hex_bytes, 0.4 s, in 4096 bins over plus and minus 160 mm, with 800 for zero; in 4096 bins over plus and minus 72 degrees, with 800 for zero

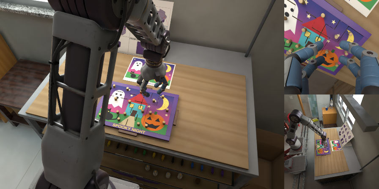R 36 666 562, -1 100 0, 96 1 29, 32, tips 18 -24 147, 18 24 146, -18 23 146, -18 -23 147. Base. Camera 1677, -1 78 63, 100 1 0

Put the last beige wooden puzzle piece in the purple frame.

9865A35BD7F17F8801C05800800800800800800800800800800800800800800800
